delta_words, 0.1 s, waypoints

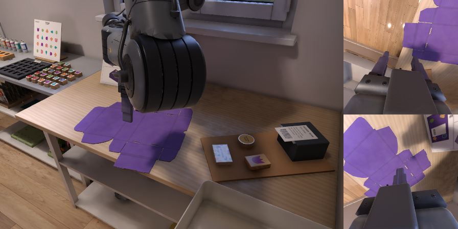R -197 431 968, 12 99 12, 65 -17 74, 0. L -121 395 613, -12 99 -13, 37 16 92, 64. Base. Camera 619, -2 55 83, 100 3 0

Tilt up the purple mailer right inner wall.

R right 47 down 33 away 26 tipnear 1 ccw 7 tipleft 1 open 1 L left 26 down 40 away 49 tipright 1 B500500500
